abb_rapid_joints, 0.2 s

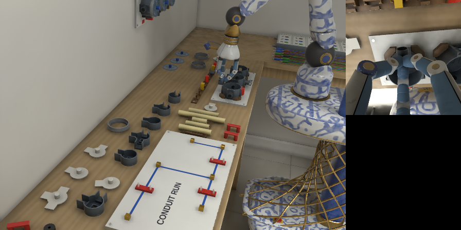R joints -22 10 -6 124 2 43 140, 414 100 80, 6 2 -100, -59 -81 -5, 0, tips 0 -7 145, 6 2 145, -8 4 147. Torso joints 490. Base. Camera 255 1476 655, 22 -84 -49, -96 -28 5
MoveAbsJ [-21.5,9.6,-6.2,123.8,1.7,42.9,140.2], vmax, fine, tool0;
g_MoveTo 0.0;
Set_thumb [0.0,-7.1,145.3];
Set_index [6.3,2.0,145.2];
Set_middle [-7.9,4.2,146.6];
Set_torso [489.8];
Set_base [0.0,0.0,0.0];

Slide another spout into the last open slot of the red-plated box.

MoveAbsJ [-21.5,10.4,-6.2,124.3,1.8,41.8,140.1], vmax, fine, tool0;
g_MoveTo 6.4;
Set_thumb [0.0,6.9,137.3];
Set_index [-12.6,-7.0,132.1];
Set_middle [13.1,-7.8,131.6];
Set_base [0.0,-0.2,0.0];
